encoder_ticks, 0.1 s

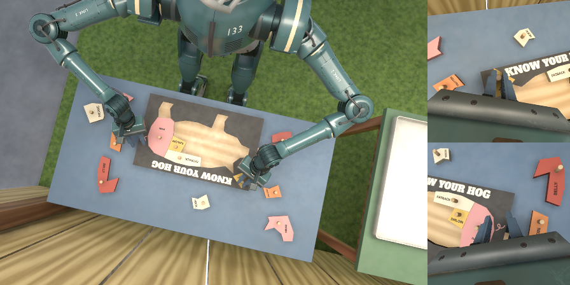R joints 77 62 -98 117 -126 50 41, 477 -211 92, 47 23 -85, 44 -90 0, 31. L joints 69 56 -86 106 -124 51 33, 533 211 94, 51 -23 -83, -43 -90 -1, 11. Torso joints 462. Base. Camera 500 84 1245, -8 -1 -100, -23 97 1
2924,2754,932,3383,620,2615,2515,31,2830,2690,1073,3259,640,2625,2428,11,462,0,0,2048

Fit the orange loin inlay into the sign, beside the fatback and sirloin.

2945,2796,919,3339,756,2555,2288,31,2827,2716,1065,3307,687,2599,2327,6,462,0,0,2048
